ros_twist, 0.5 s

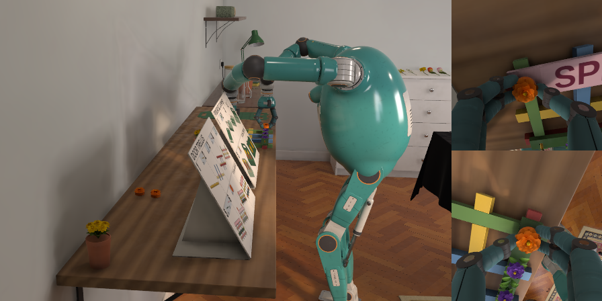R 438 -157 41, 1 -1 -100, -80 -59 0, 21, tips 0 -19 145, 12 19 146, -12 19 146. L 511 140 40, -4 0 -100, 0 -100 0, 21, tips 0 19 145, 12 -19 146, -12 -19 146. Base. Camera -226 2183 582, 34 -90 -27, -94 -35 1

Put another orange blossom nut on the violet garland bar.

right_twist: {linear: {x: 0.001, y: -0.003, z: 0.000}, angular: {x: 0.01, y: -0.01, z: -1.94}}
right_gripper: {position: 0.006}
right_thumb: {thumb_x: 0.000, thumb_y: 0.000, thumb_z: 0.000}
right_index: {index_x: 0.000, index_y: 0.000, index_z: 0.000}
right_middle: {middle_x: 0.000, middle_y: 0.000, middle_z: 0.000}
left_twist: {linear: {x: -0.003, y: 0.000, z: 0.000}, angular: {x: 0.01, y: -0.01, z: -1.97}}
left_gripper: {position: 0.006}
left_thumb: {thumb_x: 0.000, thumb_y: 0.004, thumb_z: 0.000}
left_index: {index_x: 0.000, index_y: 0.000, index_z: 0.000}
left_middle: {middle_x: 0.000, middle_y: -0.002, middle_z: 0.002}
cmd_vel: {linear: {x: 0.000, y: 0.000}, angular: {z: 0.000}}
